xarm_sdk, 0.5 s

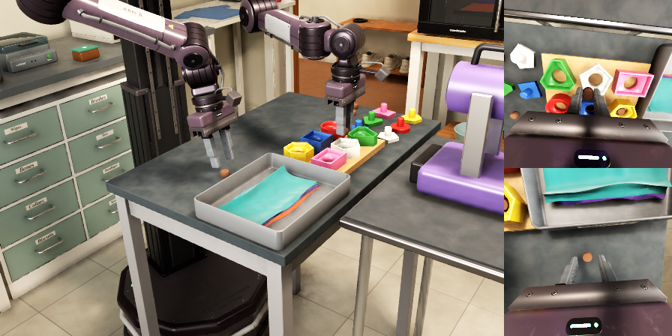R 381 -86 46, 20 6 -98, 26 -97 -1, 38. L 498 189 78, -1 0 -100, 26 -97 -1, 20. Base. Camera 1307 -673 570, -72 52 -45, 60 80 -5
right.set_servo_cartesian([380.8, -86.1, 46.2, -179.7, -11.8, 14.8])
right.set_gripper_position(294)
left.set_servo_cartesian([497.8, 189.3, 78.3, -179.7, 0.4, 14.9])
left.set_gripper_position(157)
base.move(0.0, 0.0, 0.0)

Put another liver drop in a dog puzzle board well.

right.set_servo_cartesian([380.7, -85.8, 21.2, -179.7, -11.8, 14.8])
left.set_servo_cartesian([515.7, 176.6, 66.3, -179.8, 0.1, 14.8])
left.set_gripper_position(144)
